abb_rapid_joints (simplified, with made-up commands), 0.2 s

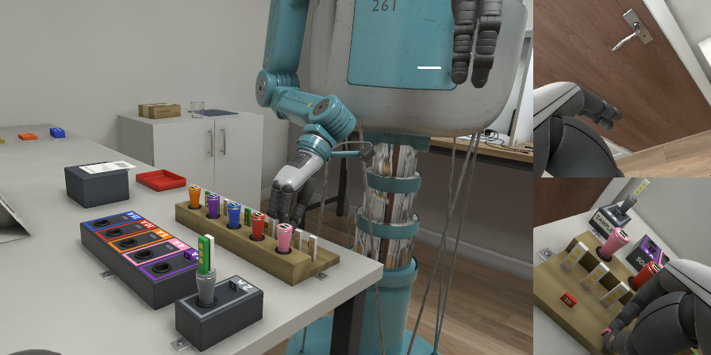R joints -9 14 -42 109 -40 -72 72, 324 -138 30, 11 -4 -99, 92 -36 12, 0, tips 15 40 124, 17 55 125, 6 44 73. L joints 72 31 -72 121 39 -98 77, 463 92 310, 0 0 -100, -100 0 0, 96, tips 15 12 123, 21 -106 124, 4 -106 125. Torso joints 361. Base. Camera 947 70 313, -89 -36 -28, -39 92 4
T_ROB_R: MoveAbsJ [-9.1,14.4,-41.7,108.9,-40.1,-72.4,72.2], v10, fine, tool0;
T_ROB_R: g_MoveTo 0.0;
T_ROB_R: Set_thumb [15.3,40.3,124.0];
T_ROB_R: Set_index [16.6,54.6,125.0];
T_ROB_R: Set_middle [6.2,44.1,73.3];
T_ROB_L: MoveAbsJ [72.0,31.4,-71.7,120.7,38.5,-98.4,76.7], v10, fine, tool0;
T_ROB_L: g_MoveTo 96.0;
T_ROB_L: Set_thumb [15.2,12.0,123.1];
T_ROB_L: Set_index [21.2,-105.7,124.2];
T_ROB_L: Set_middle [4.1,-106.2,125.3];
Set_torso [360.5];
Set_base [0.0,0.0,0.0];

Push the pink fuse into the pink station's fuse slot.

T_ROB_R: MoveAbsJ [-8.9,14.4,-41.5,108.8,-38.8,-72.5,71.6], v10, fine, tool0;
T_ROB_R: Set_thumb [16.2,51.3,120.3];
T_ROB_R: Set_index [18.1,44.3,121.2];
T_ROB_R: Set_middle [6.1,43.9,71.2];
T_ROB_L: MoveAbsJ [72.0,31.3,-71.6,120.6,38.6,-98.3,76.6], v10, fine, tool0;
Set_base [0.0,0.1,0.0];
